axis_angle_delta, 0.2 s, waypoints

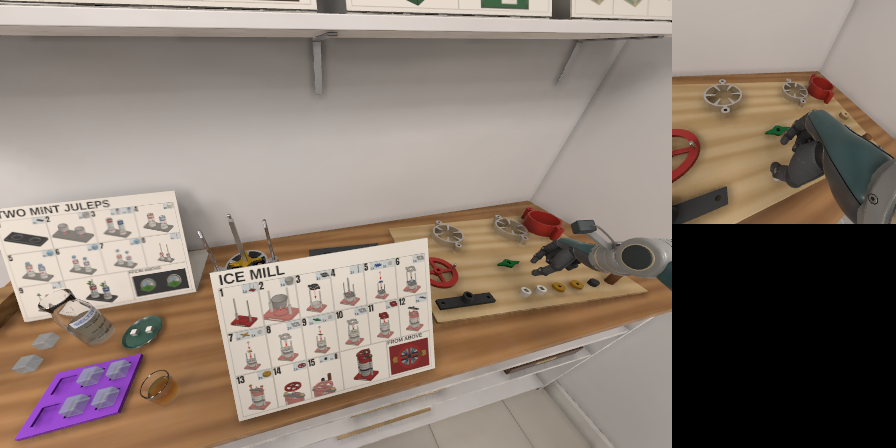R 572 -514 117, 20 32 -93, 88 -48 3, 18, tips 15 23 124, 16 70 125, 6 44 74, -10 41 66, -21 39 59. Base. Head 3 37. Camera 139 -2 569, 79 4 -61, 5 -100 0

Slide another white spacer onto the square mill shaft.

position: -0.4 -1.2 -3.9; rotation: 0.02 0.03 -1.00 4.4; gripper: 1.8; thumb: 0.0 0.0 0.0; index: -0.1 0.0 0.0; middle: 0.0 0.0 0.0; ring: 0.0 0.0 0.0; little: 0.0 0.0 0.0
base: 0.0 0.0 0.0
head: -0.1 0.0
